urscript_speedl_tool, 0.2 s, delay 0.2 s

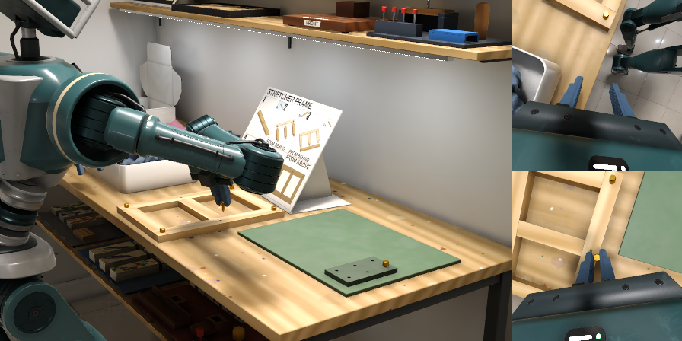R -75 566 1704, 21 91 36, 88 -1 -48, 12. L -447 556 1936, 29 91 -30, -73 0 -69, 50. Base. Camera 1445, 0 28 96, 100 -1 0

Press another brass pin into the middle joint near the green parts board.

speedl(in_tool([-0.002, -0.006, 0.003, 0.00, 0.00, 0.00]), a=5) # right
rq_move(255) # right
speedl(in_tool([0.000, 0.000, 0.000, 0.00, 0.00, 0.00]), a=5) # left
rq_move(140) # left
set_base([0.000, 0.000, 0.00])
